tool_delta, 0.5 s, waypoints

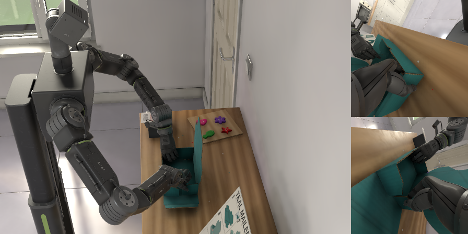R 15 1352 1322, 44 90 2, -4 0 100, 0, tips 12 35 104, 14 43 106, 6 36 55, -8 33 50, -18 33 45. L -51 1377 1532, 26 95 19, 3 -21 98, 6, tips 13 -30 104, 18 -48 106, 3 -48 105, -10 -45 102, -23 -45 92. Base. Camera 1397, -1 60 80, 100 2 0

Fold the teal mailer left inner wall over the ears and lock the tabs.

R510501513501497500500t507536477i509463473m500501498r499501498l500501498 L500500500500500500494t499489496i499507498m500501500r501503499l500500500 B500500500
